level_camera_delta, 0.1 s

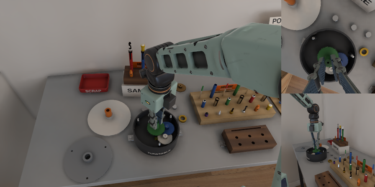R 44 596 387, 0 100 1, 69 -1 73, 17. Base. Camera 695, -1 76 65, 100 2 0

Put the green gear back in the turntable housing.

R500500500500500500519
